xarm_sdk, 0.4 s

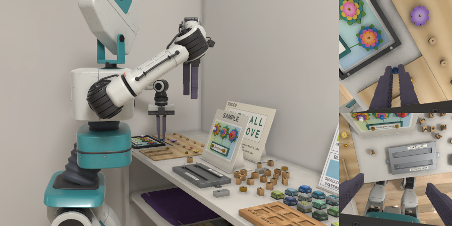R 371 31 304, 0 0 -100, 0 -100 0, 128. L 313 416 47, 0 0 -100, 99 -12 1, 13. Base. Camera 59 -1370 448, 16 98 -15, 99 -16 0
right.set_servo_cartesian([371.0, 31.1, 304.2, -179.9, 0.0, 0.0])
right.set_gripper_position(850)
left.set_servo_cartesian([313.0, 415.7, 47.4, 179.7, 0.1, 83.2])
left.set_gripper_position(84)
base.move(0.0, 0.0, 0.0)

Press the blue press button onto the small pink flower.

right.set_servo_cartesian([371.2, 31.0, 304.2, -179.9, 0.0, 0.0])
left.set_servo_cartesian([278.2, 501.7, 46.6, 179.7, -0.2, 79.1])
left.set_gripper_position(0)
base.move(-0.1, 0.0, 0.0)
